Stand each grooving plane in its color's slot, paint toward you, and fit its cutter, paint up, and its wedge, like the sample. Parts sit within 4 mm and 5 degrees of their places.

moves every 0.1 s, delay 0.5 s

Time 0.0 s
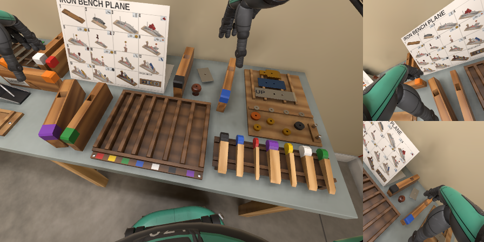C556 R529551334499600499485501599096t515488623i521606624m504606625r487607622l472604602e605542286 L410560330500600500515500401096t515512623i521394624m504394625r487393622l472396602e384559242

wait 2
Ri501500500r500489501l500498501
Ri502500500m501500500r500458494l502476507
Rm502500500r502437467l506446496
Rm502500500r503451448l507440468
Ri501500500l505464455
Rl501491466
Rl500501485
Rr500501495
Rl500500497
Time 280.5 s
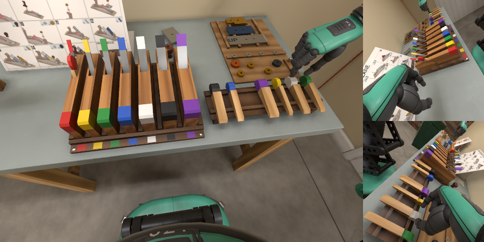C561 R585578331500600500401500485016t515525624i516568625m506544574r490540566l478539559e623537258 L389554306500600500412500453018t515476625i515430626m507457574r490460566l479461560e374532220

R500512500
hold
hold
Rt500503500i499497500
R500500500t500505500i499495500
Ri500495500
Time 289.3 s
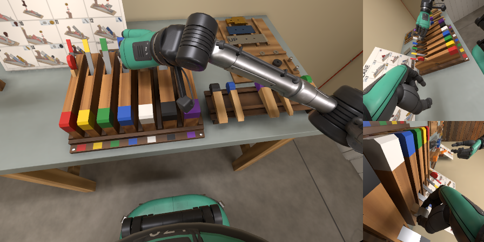C561 R476572333489565575401499486006t514532624i515562625m506545563r490543556l478542551e584563288 L389554306500600500412500453018t515476625i515430626m507457574r490460566l479461560e374532220

hold
R500499500t503525490i504476490
Rt502520493i503481493
Rt499507498i497492497
Rt498500500i493500500
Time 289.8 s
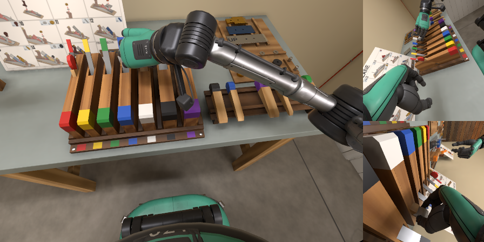C561 R476572334489565575401499486006t515532624i515561625m506545563r490543556l478542551e583563288 L389554306500600500412500453018t515476625i515430626m507457574r490460566l479461560e374532220

Rt501499500i499501500
Rt502499500i499502500
Rt501498499i499502499
Rt500495500i498505500m500500502r500499501l500499501
Rt500496500i499505500r500500503l500500503
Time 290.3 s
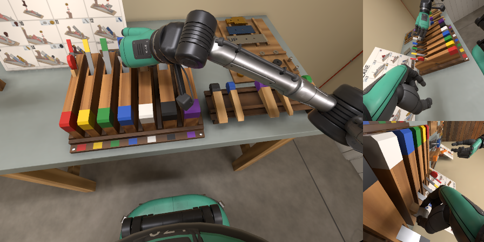C561 R476572334489565575401499486008t514530624i517562625m506545563r490543556l478542551e583563288 L389554306500600500412500453018t515476625i515430626m507457574r490460566l479461560e374532220

Rm500499507r500499504l500499504
Rm500499504r500499503l501497504
R500499499m500499506r500497504l501498504
R501492493499500500500m500500505r500498504l501499504
R502483488497500499500m500500505r500498503
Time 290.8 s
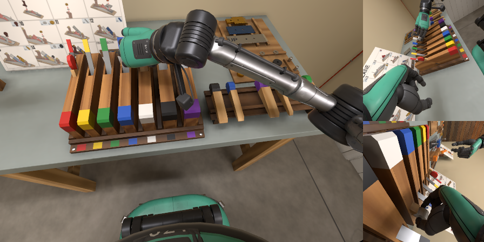C561 R476572334489565575401499486015t515526624i515567625m506545564r490543557l478541552e583563288 L389554306500600500412500453018t515476625i515430626m507457574r490460566l479461560e374532220

R503471489492500498500m500500502r500500502e496482512
R506463494486500498500t500499501i500499500m500500502r500501502l500500501
R522469499484500498500t500504500i500495499m500500501r500501501
R539483501485500498500t500501500i500499500r500500501
R552495502488500498500
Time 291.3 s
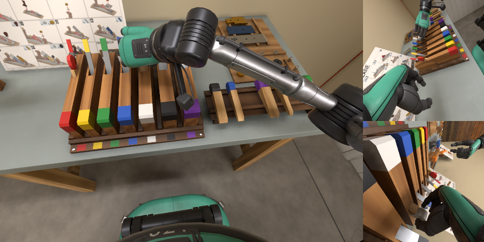C561 R476570332489566574401499486017t515525624i515569625m506543572r490540563l479539558e583562288 L389554306500600500412500453018t515476625i515430626m507457574r490460566l479461560e374532220

R556500502490500499500
R557504502490500498500
R557505503490500498500i500499500
R557505503490500498500t500501500
R557505503491501498500t500499500
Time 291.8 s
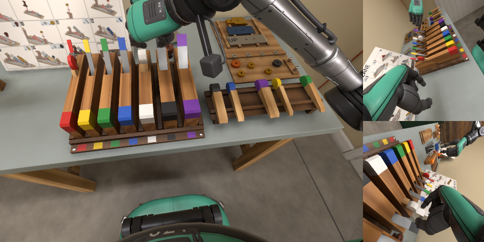C561 R487558330491581558401500485014t515526624i515567625m506543574r490540566l478539560e586554292 L389554306500600500412500453018t515476625i515430626m507457574r490460566l479461560e374532220

R557506503491500498500t500501500
R557506503490500498500t500499500
R557505503490500498500t500501500
R557505503491500498500t500499500
R557506503491500498500t500505499i500495499m500500499
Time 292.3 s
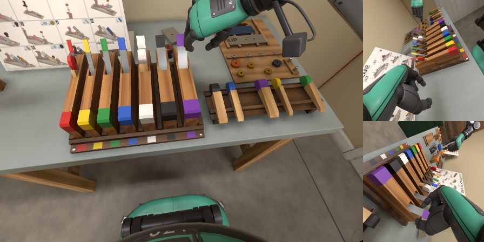C561 R515560331493589544401499485015t515526624i515568625m506543574r490540566l478539560e606550279 L389554306500600500412500453018t515476625i515430626m507457574r490460566l479461560e374532220

R557506502490500498500t500502500i500499500m500501500
R557506502490501498500t500503499i500497499
R557505503491501498500t500499500i500501500m500500501
R557505503491500498500
R557505502490500498500t500499501
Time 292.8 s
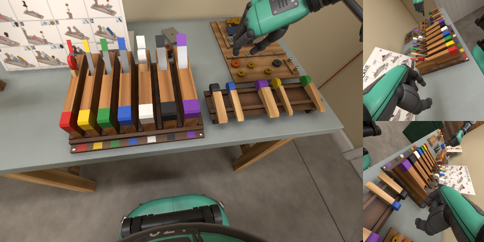C561 R543562332495595530401500485015t515525624i515567625m506543574r490540566l478539560e619542265 L389554306500600500412500453018t515476625i515430626m507457574r490460566l479461560e374532220

R557506502490500498500t500502500i500497500m500500499
R556508502491500498500t500500501i499500500m499500500e498501506
R550515502492500498500e497503507
R542522502493500498500t500499500i500502500e496506508
R525526501495500498500e497506505
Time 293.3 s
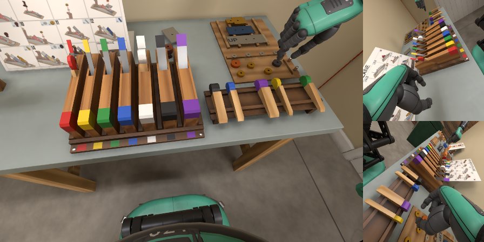C561 R572565333497599515401499485012t515527624i515565625m507543574r490540566l478539560e624536257 L389554306500600500412500453018t515476625i515430626m507457574r490460566l479461560e374532220

R510525501498500498500
R502517500
R500507500
hold
hold
